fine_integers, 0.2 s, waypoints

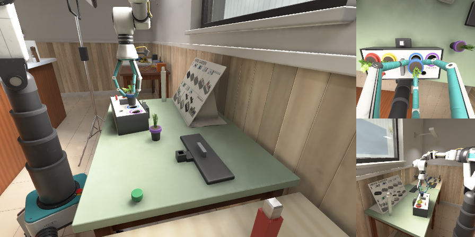R 382 -203 142, -1 -2 -100, -67 -74 2, 41, tips 0 -26 199, 23 14 199, -24 14 199. Base. Camera 109 -931 362, 54 74 -41, 81 -59 1
38221,-20268,14231,29126,-11145,-9,4072,0,-2593,19859,2264,1385,19905,-2385,1431,19909,0,0,0

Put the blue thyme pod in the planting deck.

38500,-20528,13586,29146,-11136,-9,2704,0,-1355,19533,542,288,19345,-576,342,19314,-7,74,0
